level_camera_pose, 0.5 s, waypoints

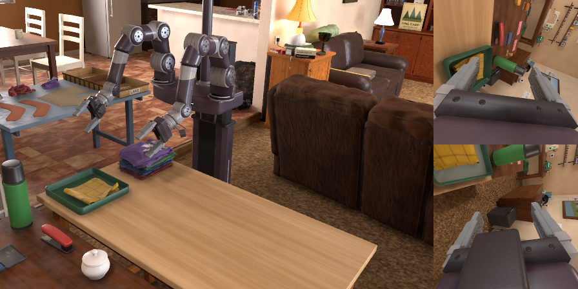R -567 679 1721, -44 47 -76, -28 -88 -38, 94. L -251 674 1484, -60 47 -65, -29 -88 -37, 94. Base. Camera 1711, 2 40 91, 100 -5 0
R358670680456547424472412462094 L437668621440547435471412463094 B500500500

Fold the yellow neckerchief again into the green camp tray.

R358670681456547424472412462094
